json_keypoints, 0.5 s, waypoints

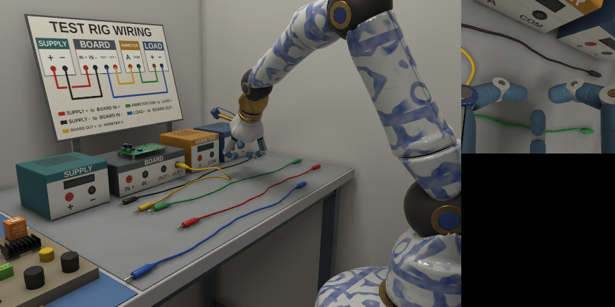R 618 -92 57, 51 -29 -81, -10 -95 28, 26, tips 0 -21 133, 18 11 132, -18 10 133. Base. Camera -138 631 323, 72 -65 -25, -67 -74 0
{"arm": {"points": [556.7, -57.0, 154.4, 620.4, -69.9, 51.0, 615.9, -114.0, 64.0], "thumb": [0.0, -21.4, 132.9], "index": [18.1, 10.6, 132.4], "middle": [-18.3, 10.3, 132.6]}, "base": [0.0, 0.0, 0.000]}

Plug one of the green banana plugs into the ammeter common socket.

{"arm": {"points": [559.9, -152.2, 154.3, 602.9, -197.5, 49.3, 574.4, -231.3, 62.4], "thumb": [0.0, -22.2, 132.3], "index": [18.3, 10.8, 132.5], "middle": [-18.7, 10.6, 132.6]}, "base": [0.2, -0.1, 0.000]}
